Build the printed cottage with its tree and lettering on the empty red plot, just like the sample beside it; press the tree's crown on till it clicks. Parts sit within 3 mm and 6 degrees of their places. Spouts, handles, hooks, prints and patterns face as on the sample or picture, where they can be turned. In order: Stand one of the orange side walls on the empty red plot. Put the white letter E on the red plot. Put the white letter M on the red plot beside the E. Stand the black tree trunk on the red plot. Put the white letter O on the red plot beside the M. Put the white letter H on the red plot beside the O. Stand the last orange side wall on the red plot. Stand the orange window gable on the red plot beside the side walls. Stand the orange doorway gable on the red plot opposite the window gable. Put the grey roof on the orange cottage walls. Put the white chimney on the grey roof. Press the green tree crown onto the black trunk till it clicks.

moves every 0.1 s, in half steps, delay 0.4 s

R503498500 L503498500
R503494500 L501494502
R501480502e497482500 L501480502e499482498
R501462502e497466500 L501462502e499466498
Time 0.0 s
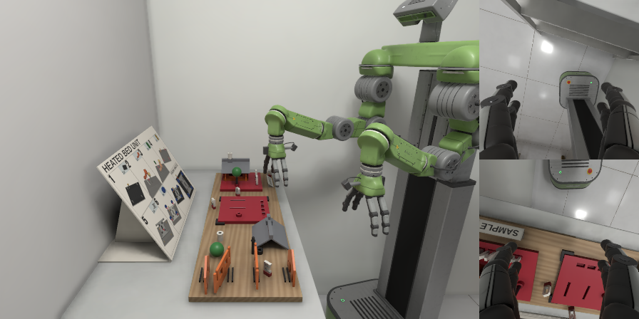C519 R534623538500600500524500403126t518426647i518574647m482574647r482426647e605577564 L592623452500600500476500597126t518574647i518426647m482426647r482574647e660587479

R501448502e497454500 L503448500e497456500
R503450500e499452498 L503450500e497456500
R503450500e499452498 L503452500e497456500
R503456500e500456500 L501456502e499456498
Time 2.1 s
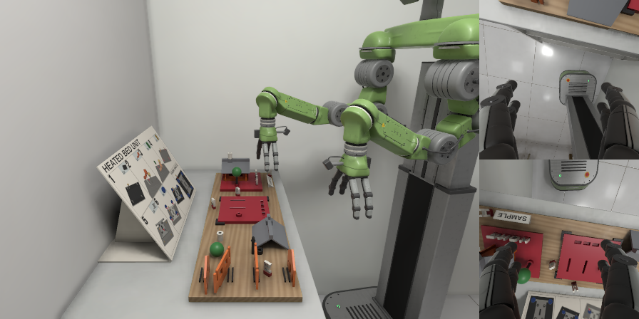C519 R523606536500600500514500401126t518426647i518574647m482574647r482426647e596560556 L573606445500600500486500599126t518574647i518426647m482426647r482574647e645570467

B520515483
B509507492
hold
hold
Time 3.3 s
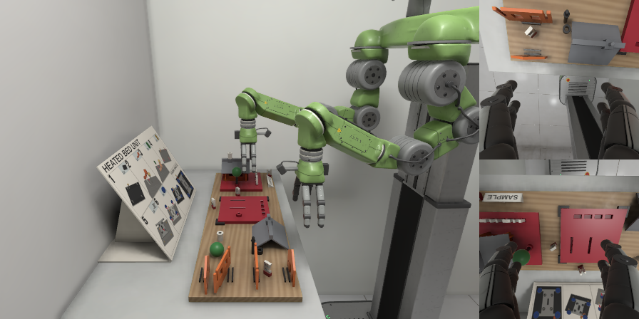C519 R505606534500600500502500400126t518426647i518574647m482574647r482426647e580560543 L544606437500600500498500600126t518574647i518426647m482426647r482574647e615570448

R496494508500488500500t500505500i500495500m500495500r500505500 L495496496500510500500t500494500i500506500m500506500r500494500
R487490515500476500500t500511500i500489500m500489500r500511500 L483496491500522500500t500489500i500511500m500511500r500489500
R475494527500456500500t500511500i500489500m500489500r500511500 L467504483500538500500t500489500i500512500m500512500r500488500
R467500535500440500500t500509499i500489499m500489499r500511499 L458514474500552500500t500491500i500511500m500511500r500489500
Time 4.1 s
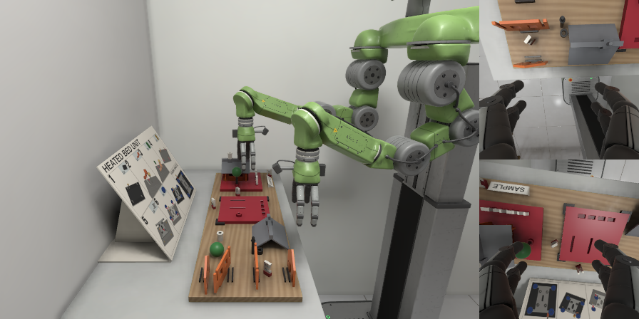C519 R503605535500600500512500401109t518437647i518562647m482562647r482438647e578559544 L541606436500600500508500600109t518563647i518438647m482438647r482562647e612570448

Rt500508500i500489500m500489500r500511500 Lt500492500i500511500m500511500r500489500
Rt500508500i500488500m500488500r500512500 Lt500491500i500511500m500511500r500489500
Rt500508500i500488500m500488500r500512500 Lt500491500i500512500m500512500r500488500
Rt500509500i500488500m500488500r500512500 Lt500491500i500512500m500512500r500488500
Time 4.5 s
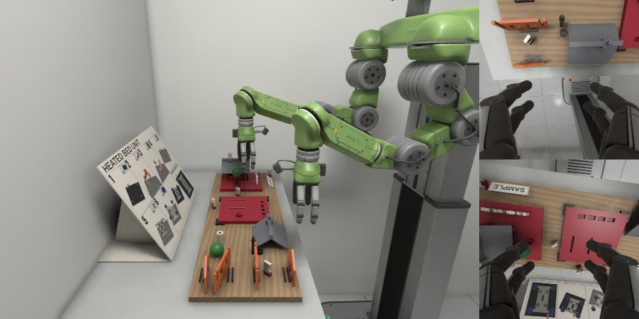C519 R504605536500600500512500401087t518445647i518549647m482549647r482451647e578559544 L542606436500600500509500600088t518555647i518451647m482451647r482549647e613570448

Rt500509500i500488500m500488500r500512500 L504498499t500492500i500512500m500512500r500488500
Rt500511500i500488500m500488500r500512500 Lt500490500i500513500m500513500r500487500
Rt500512500i500487500m500487500r500513500 Lt500488500i500513500m500513500r500487500
Rt500512500i500494500m500494500r500506500 Lt500488500i500506500m500506500r500494500
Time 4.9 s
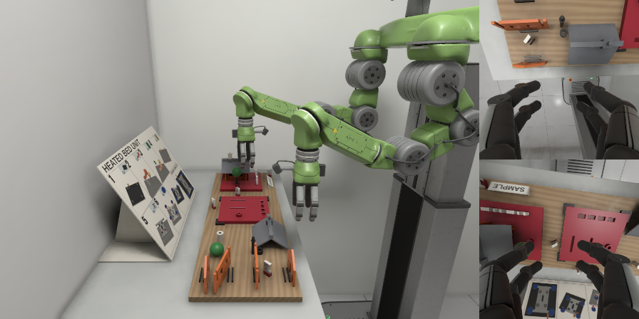C519 R503605536500600500512500401067t518454647i518537647m482537647r482463647e578559544 L541606436500600500508500600067t518546647i518462647m482462647r482538647e613570448

Rt500512500i500494500m500494500r500506500 Lt500487500i500506500m500506500r500494500
Rt500512500i500496500m500496500r500504500 Lt500487500
Rt500504499i500492498m500492498r500508498 Lt500493498i500514496m500514496r500486496
Rt500512495i500479491m500479491r500521491 Lt500498500i500502500m500502500r500498500
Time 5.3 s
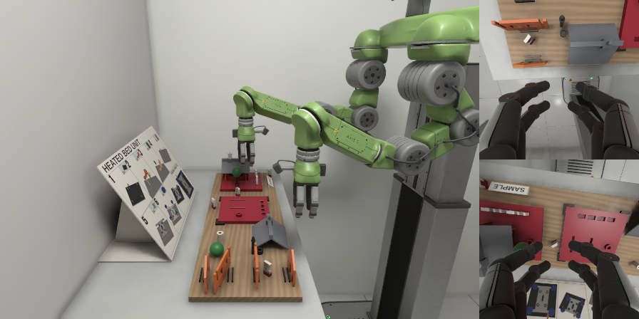C519 R504605536500600500512500401036t518469647i518521647m482521647r482479647e578559544 L541606436500600500509500600036t518531647i518479647m482479647r482521647e613570448

R501498502500498500500t500502500i500499500m500499500r500501500 L500500500500502500500t500498500i500499500m500499500r500501500
R498494507500490500500t500508498i500492497m500492497r500508497 L488502497500514500500
R491492514500478500500t500498502i500511504m500509503r500491503 L471504495500528500500
R478494524500460500500m500507502r500493502 L450510490500546500500
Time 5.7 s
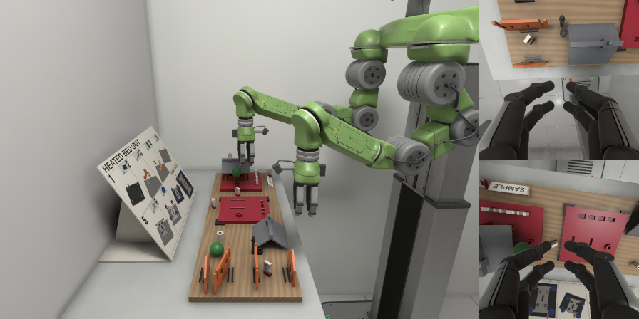C519 R504605536500600500512500401017t518481646i518514646m482514646r482486646e578559544 L541606436500600500509500600015t518518646i518488646m482488646r482512646e613570448

R468502534500444500500t500497502 L435516484500560500500
R462506539500434500500 L432520477501570502500e433514485
R460510543500430500500 L434524470500574503500e442506486
R463508543500428503500 L442526464500576503500e447504483
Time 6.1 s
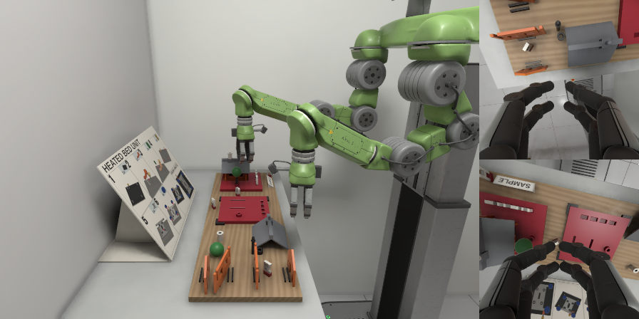C519 R502604537500600500524500403008t518486645i518510645m482510645r482490644e577557544 L537606435501600500522500597017t518516647i518484646m482484646r482516646e609571447

R466508544500426503500 L450526460500578503500e451502482
R464508542500426503500 L454526457500578503500
R461508545501428502500 L454528457500578503500
R460510543501428502500 L456532458498572501500
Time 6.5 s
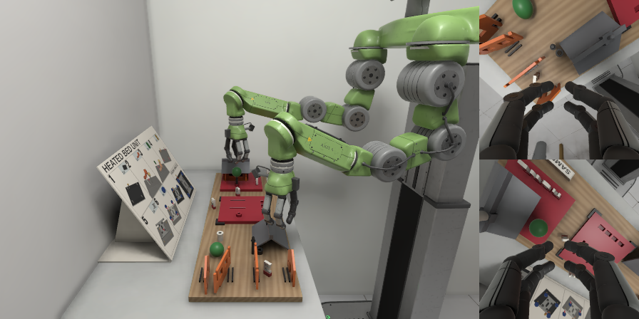C519 R493606546501600500566499425016t518484647i518516646m482515646r482485646e571554547 L523612430501600500567499574017t518516647i518484646m482484646r482516646e596573444

R460508543500426500500 L459532463498564501500
R460508543500426500500 L474532472500546503500
R463508543500428503500 L488528484500528503500
R468512540500434503500 L498516494
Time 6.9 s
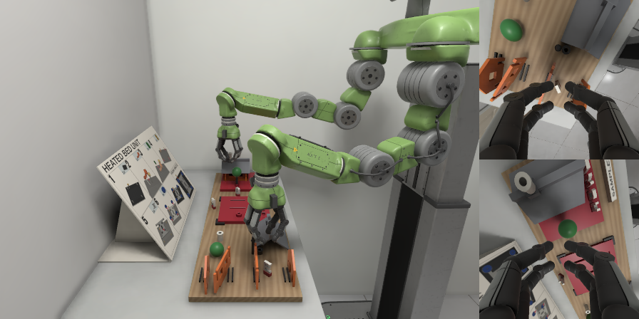C519 R485608555501600500595499468016t518484647i518516646m482515646r482485646e563550551 L512618421501600501596499528017t518516647i518484646m482484646r482516646e585575440

R471514537500440503500 L502504499498504501500
R481518527500456503500
R489522516501474502500
R496514505501488502500
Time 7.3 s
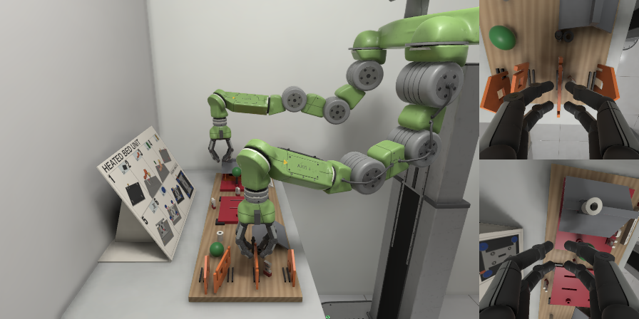C519 R476610564501600500598499521016t518484647i518516646m482515646r482485646e554544555 L507624416501600500600499498017t518516647i518484646m482484646r482516646e579578437

R500504500
hold
hold
hold
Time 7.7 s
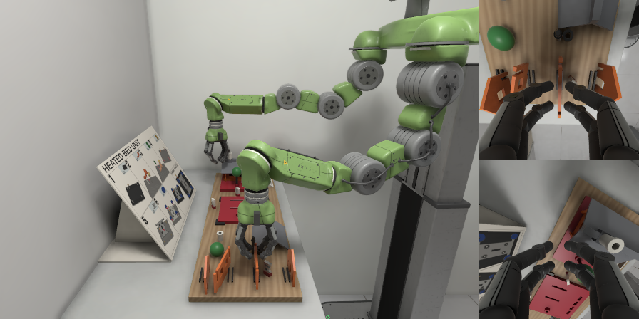C519 R472615569501600500588499547016t518484647i518516646m482515646r482485646e548542558 L507625416500600500600500498017t518516647i518484646m482484646r482516646e579579437

hold
R506498501 L504498502
R507496500 L504496502
hold
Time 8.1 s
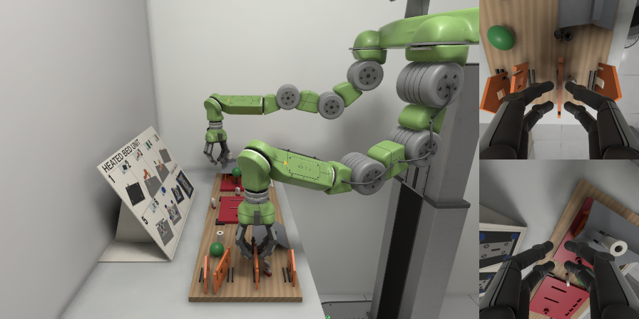C519 R472615569500600500588500547016t518484647i518516646m482515646r482485646e548543558 L507625416500600500600500498017t518516647i518484646m482484646r482516646e579579437

hold
hold
hold
hold
hold
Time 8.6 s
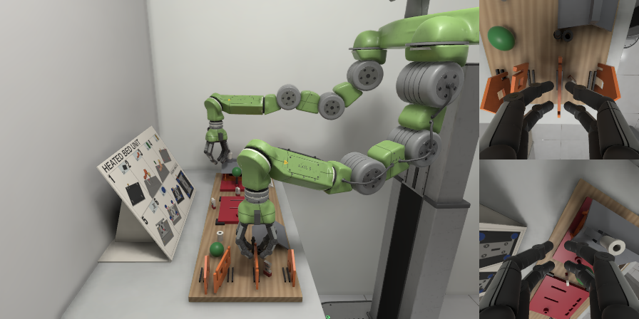C519 R472614569500600500588500547016t518484647i518516646m482515646r482485646e549543558 L507624416500600500600500498017t518516647i518484646m482484646r482516646e580579437

hold
L503510500
L503520500
L503524500
L503522500t500497500i500503500m500503500r500497500
L503516500t500495500i500505500m500505500r500495500
Lt500495500
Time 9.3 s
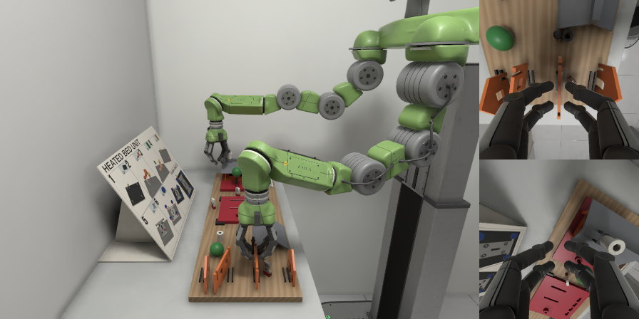C519 R472614569500600500588500547016t518484647i518516646m482515646r482485646e549543558 L507626416501600500600499498017t518516647i518484646m482484646r482516646e580579437

L503500500t500495500i500505500m500505500r500495500
Lt500495500i500505500m500505500r500495500
Lt500495500i500505500m500505500r500495500
Lt500500499i500501500m500501500r500498500
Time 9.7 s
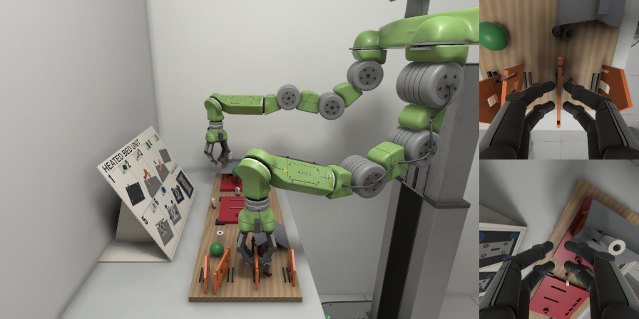C519 R472614569500600500588500547016t518484647i518516646m482515646r482485646e549543558 L507630416501600500600499498012t518514647i518486647m482486647r482514647e580581437

Lt500492496i500512495m500512495r500489495
L503496500t500484492i500523488m500523488r500478488
L503478500t500478488i500530481m500530481r500470481
L501458502i500529482m500529482r500471482
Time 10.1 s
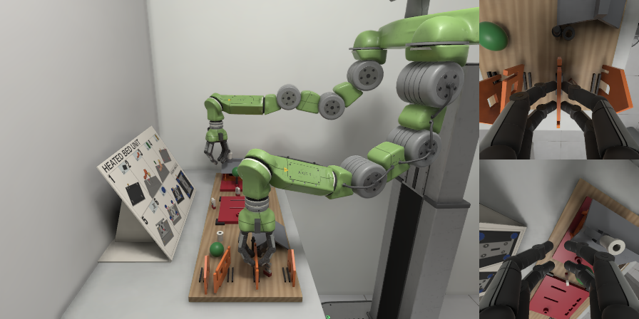C519 R472614569500600500588500547016t518484647i518516646m482515646r482485646e549543558 L507630416500600500600500498003t518509647i518490647m482490647r482510647e580581437

L502440509501502502500t500480489r500472483
L500432520500508500500m500528483
L498436550500520500500
L493446580500534500500
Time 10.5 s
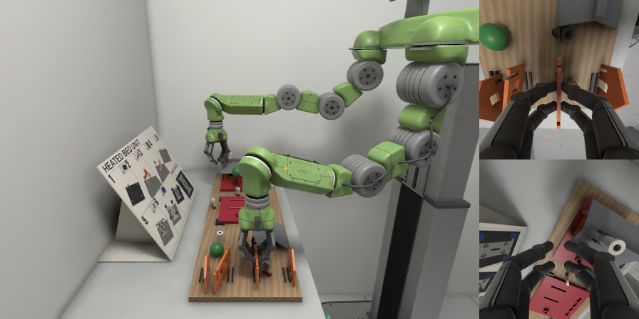C519 R472614569500600500588500547016t518484647i518516646m482515646r482485646e549543558 L507627416500600500600500498000t518507646i518492646m482492646r482508646e580581437

L490468606500544500500
L488488620502550499500
Re496502501 L487500625502552499500e488486544
L488502622500552500500
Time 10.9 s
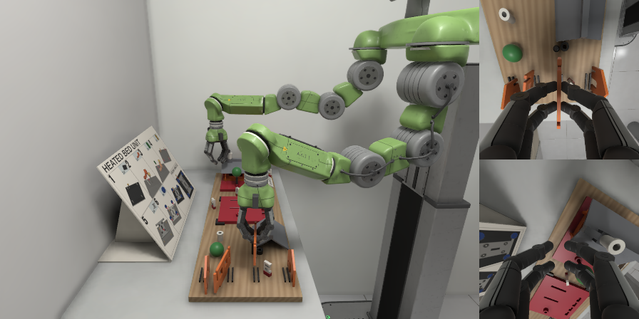C519 R472614569500600500588500547016t518484647i518516646m482515646r482485646e549543558 L506615423499600500599500488000t518507646i518492646m482492646r482508646e579575439

L489504621500552500500
L489506621502552499500
L488504622503552500500
L488504622503552500500
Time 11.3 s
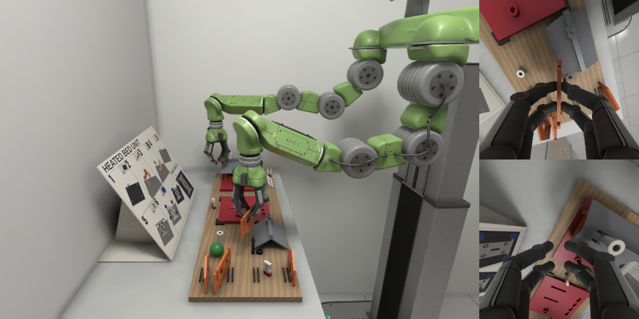C519 R472614569500600500588500547016t518484647i518516646m482515646r482485646e549543558 L503612448500600499589500453000t518507646i518492646m482492646r482508646e578571448

L488504622501552502500e471498555
L488502622501552502500
L489502621501552502500
L488502620501552502500
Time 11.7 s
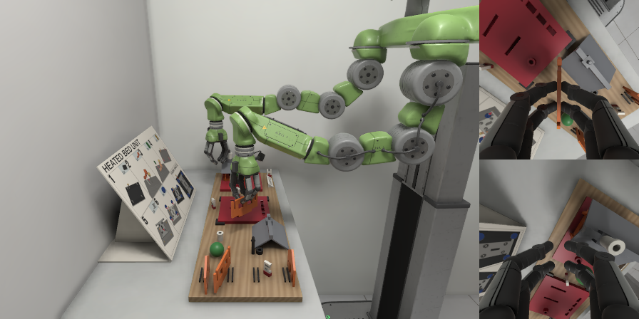C519 R472615569500600500588500547016t518484647i518516646m482515646r482485646e549543558 L500614474500600499565499424000t518507646i518492646m482492646r482508646e575570458

L490510616503550500500
L490516608503548500500
L493526583501536502500
L496534554501524502500
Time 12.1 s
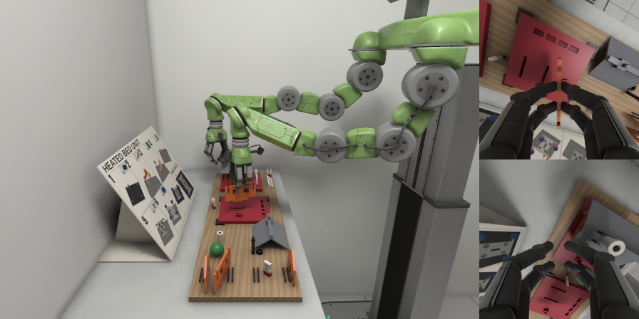C519 R472614569500600500588500547016t518484647i518516646m482515646r482485646e549544558 L497615500500600499532499405000t518507646i518492646m482492646r482508646e568568470

L499536526501512502500
L501532504
L502520496
L502506496501500502500
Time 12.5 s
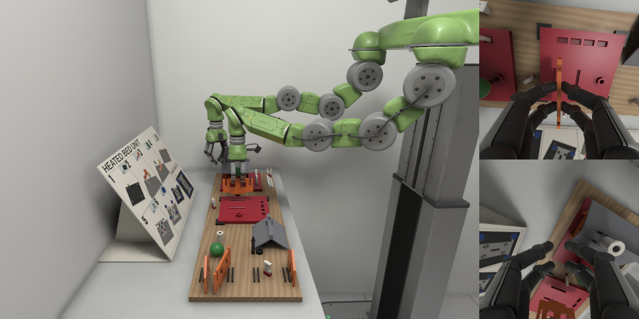C519 R472615569500600500588500547016t518484647i518516646m482515646r482485646e549544558 L495619521501600499502499400000t518507646i518492646m482492646r482508646e563563482

hold
hold
L503498498
hold
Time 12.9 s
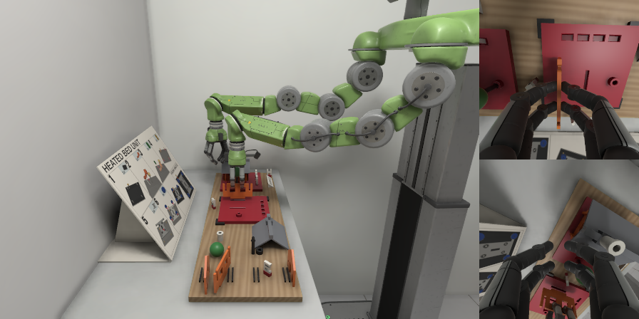C519 R472615569500600500588500547016t518484647i518516646m482515646r482485646e549544558 L495625523500600499498499400000t518507646i518492646m482492646r482508646e562564484

L504498495
L504498492
hold
hold
hold
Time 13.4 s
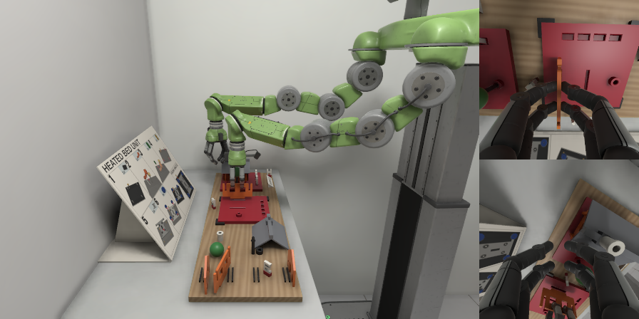C519 R472615569500600500588500547016t518484647i518516646m482515646r482485646e549544558 L495625524500600500498500400000t518507646i518492646m482492646r482508646e562564484

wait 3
L503500498
L504504499502502499500
L504508499
L503508498
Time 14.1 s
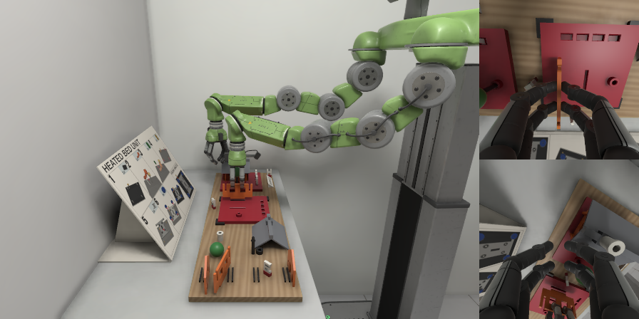C519 R472615569500600500588500547016t518484647i518516646m482515646r482485646e549544558 L495625523500600500498500400000t518507646i518492646m482492646r482508646e562565484

L502508496
L503508498
L503508498
L503508498
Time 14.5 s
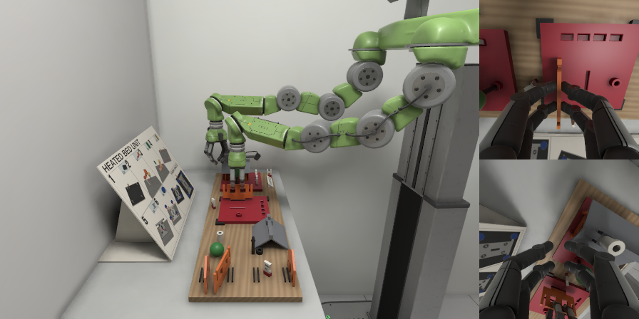C519 R472615569500600500588500547016t518484647i518516646m482515646r482485646e549544558 L495627523501600500497500400000t518507646i518492646m482492646r482508646e562565484

L505512496
L505512496
L505510496
L505510496
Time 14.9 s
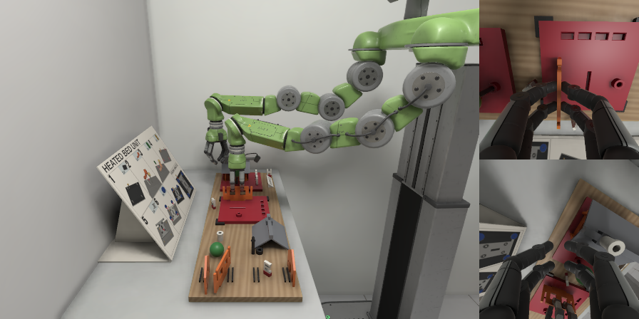C519 R472614569500600500588500547016t518484647i518516646m482515646r482485646e549544558 L495628523501600500497500400000t518507646i518492646m482492646r482508646e562565484

L505510496502500499500
hold
hold
hold
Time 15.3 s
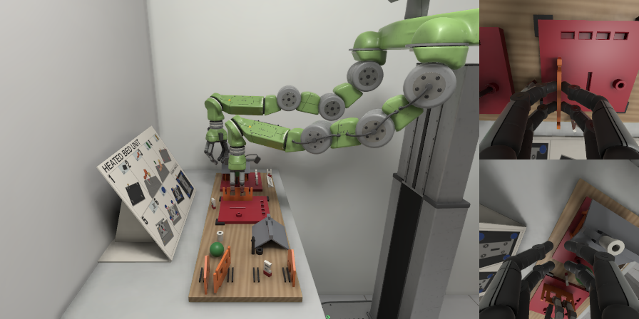C519 R472614569500600500588500547016t518484647i518516646m482515646r482485646e549544558 L495629523500600500497500400000t518507646i518492646m482492646r482508646e562566484

L503506498t500490495i500516492m500515493r500485493
L503504498t499500500i500501500m500501500r500499500
Lt500501500i500499500m500499500r500501500
Lt500501500i500499500m500499500r500501500
Lt500502500i500499500m500498500r500501500
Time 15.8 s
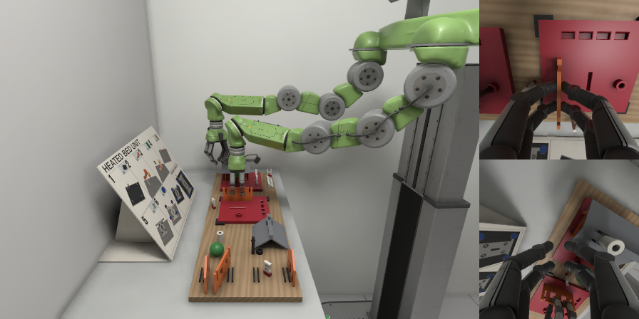C519 R472614569500600500588500547016t518484647i518516646m482515646r482485646e549544558 L495629523500600501497501400000t518507646i518492646m482492646r482508646e562566484

Lt500502500i500498500m500498500r500502500
L505496496t500507500i500494500m500494500r500506500
L503488498t500506500r500506500
L503472498t500504500
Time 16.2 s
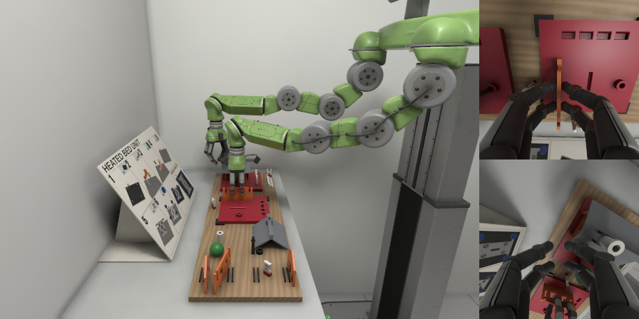C519 R472615569500600500588500547016t518484647i518516646m482515646r482485646e549544558 L495630523501600501497501400004t518510646i518490647m482490646r482510646e562566484

L505460494
L508458471500506500500
L512466446500512500500
L515478428500514500500
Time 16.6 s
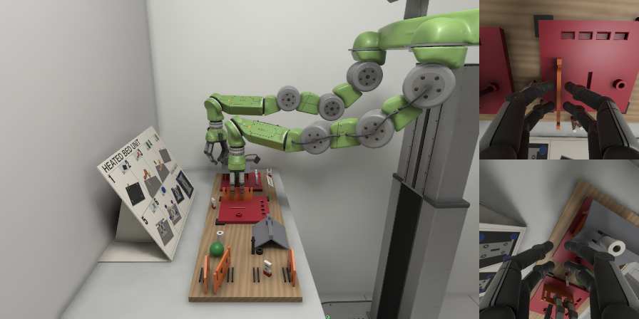C519 R472615569500600500588500547016t518484647i518516646m482515646r482485646e549544558 L495629523501600501497501400016t518516646i518485647m482485646r482515646e562566484

L517490417500516500500t500499500i500501500m500501500r500499500
L519500400499522498500t500497499i500505498m500505498r500495498
L520502384499526498500t500499500i500501500m500501500r500499500
L521504376497526500500t500497499i500504499m500504499r500496499
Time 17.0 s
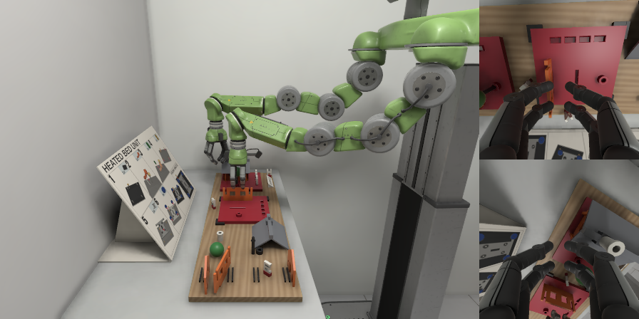C519 R472615569500600500588500547016t518484647i518516646m482515646r482485646e549544558 L496621516500600501492501400017t518516646i518483647m482484646r482517646e564567480

L523504372498528501500t500501501i500499501m500498501r500501501
L523506372500528500500r500501501
L523504372499528498500
L523504372499528498500
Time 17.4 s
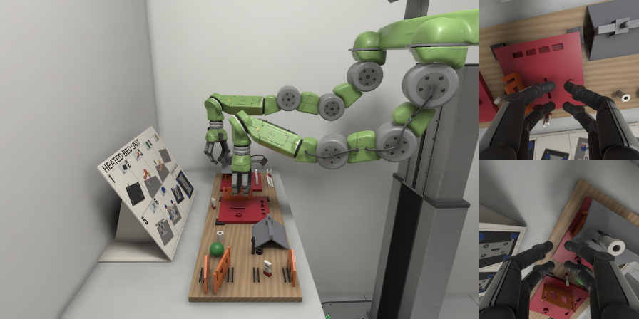C519 R472614569500600500588500547016t518484647i518516646m482515646r482485646e549544558 L500621495500600501476501403013t518515646i518486646m482486646r482514646e570573470

L523504372497526500500i500499500
L523504375497526500500
L523506375497528500500
L523506375498528501500
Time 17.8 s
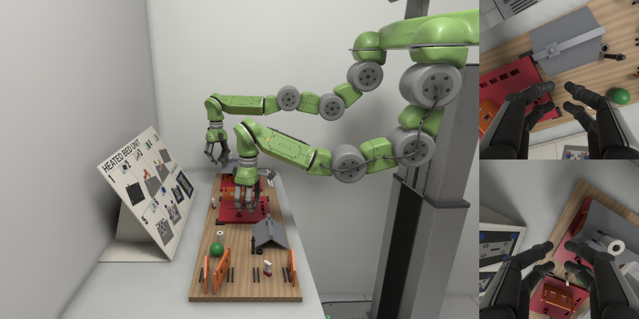C519 R472614569500600500588500547016t518484647i518516646m482515646r482485646e549544558 L504622468500600501457501410014t518515647i518486647m482485646r482515647e577579457

L522508377500526500500
L520514394499522498500
L516522415497518500500
L510528450498512501500
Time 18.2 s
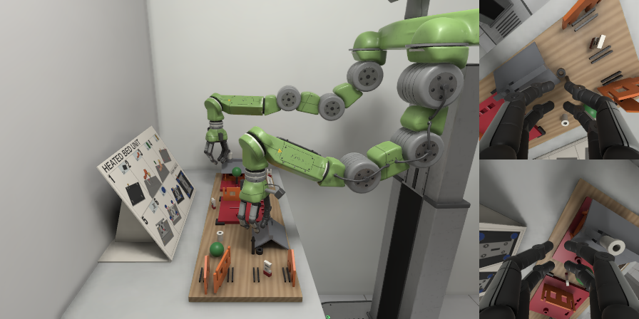C519 R472614569500600500588500547016t518484647i518516646m482515646r482485646e549544558 L508623442500600500440500420015t518515647i518485647m482485646r482515647e582583448

L506530478
L504518495
hold
hold
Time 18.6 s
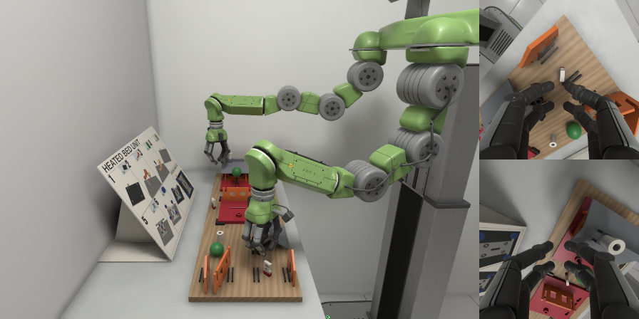C519 R472614569500600500588500547016t518484647i518516646m482515646r482485646e549544558 L511626423500600501429501429015t518515647i518485647m482485646r482515647e583586440

hold
hold
hold
L501500502
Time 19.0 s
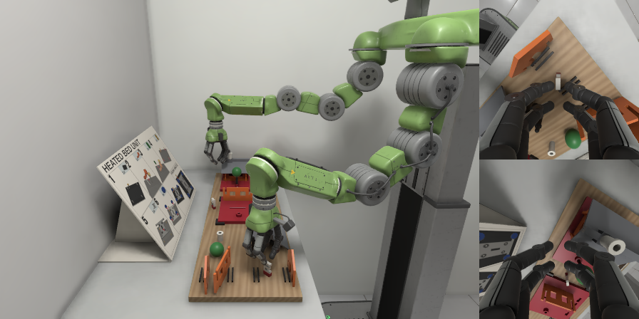C519 R472614569500600500588500547016t518484647i518516646m482515646r482485646e549544558 L512630420500600501428500431015t518515647i518485647m482485646r482515647e584588439

L501500504
hold
L503498500
hold
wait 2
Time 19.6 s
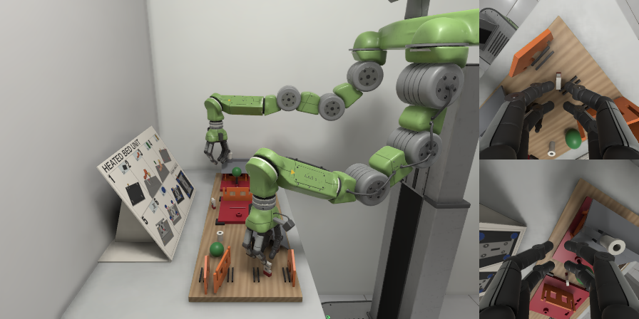C519 R472614569500600500588500547016t518484647i518516646m482515646r482485646e549544558 L512631420500600500428500431015t518515647i518485647m482485646r482515647e584588439

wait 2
L503510500
L504520502
L502524503
L501522502t500497500i500503500m500502500r500497500
L502516499t500494500i500505500m500505500r500495500
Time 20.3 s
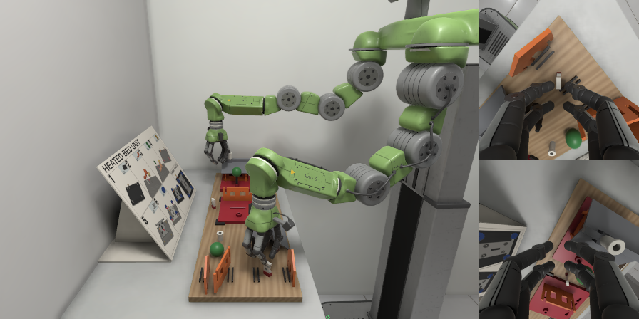C519 R472614569500600500588500547016t518484647i518516646m482515646r482485646e549544558 L512631420500600500428500431015t518515647i518485647m482485646r482515647e584588439

Lr500495500
L503500500t500494500i500505500m500505500r500495500
Li500502500m500505500r500495500
Lt500500499i500500499m500505500r500495500
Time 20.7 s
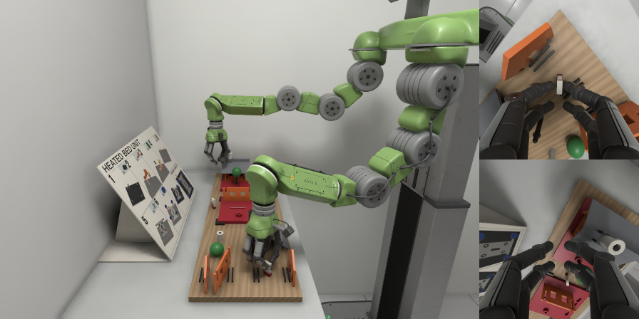C519 R472614569500600500588500547016t518484647i518516646m482515646r482485646e549544558 L512636421500600501428501431012t518514647i518486647m482485646r482514647e585590440

Li500500499m500505500r500495500
Lt500493497i500510496m500506497r500493497
L502496499t500483493i500522490m500518489r500481489
L502478499t500476488i500532482m500529481r500471480
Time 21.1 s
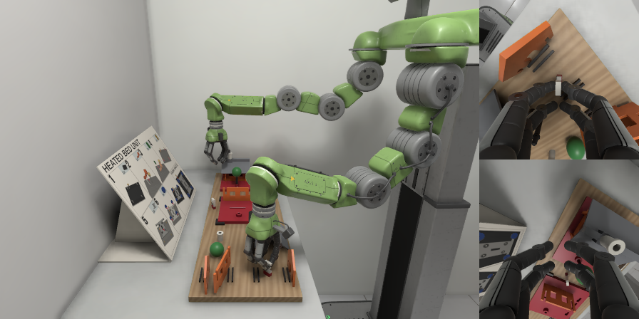C519 R472614569500600500588500547016t518484647i518516646m482515646r482485646e549544558 L512636421500600500428500431005t518509648i518488647m482491647r482509647e585590440

L503456500t500476486i500533480m500530480r500470479
L503438508500496500500t500478487i500533480r500471480
L505430519500486500500
L505432546500466500500m500529481
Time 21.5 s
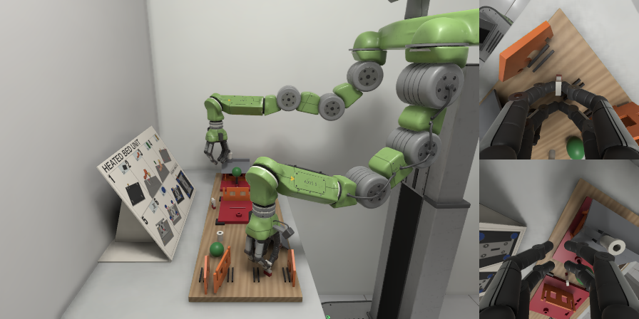C519 R472614569500600500588500547016t518484647i518516646m482515646r482485646e549544558 L512636421500600501428500431001t518507646i518490646m482494646r482505646e585590440

L508442577500446500500
L508462597500432497500
L509482604502426499500
L510494606502424499500
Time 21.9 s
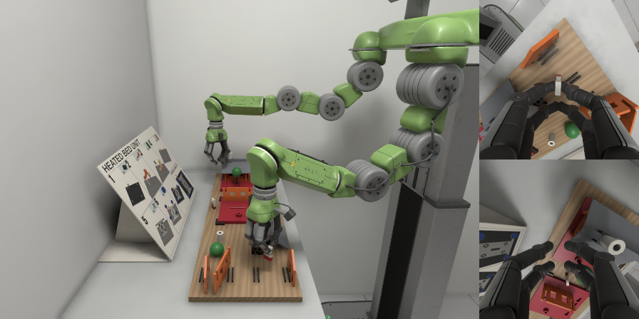C519 R472614569500600500588500547016t518484647i518516646m482515646r482485646e549544558 L512625422499600500431500428000t518506646i518490646m482494645r482504645e584585440

L511496607500424500500
L510496606500424500500
L512498604503424500500
L510498603503422500500
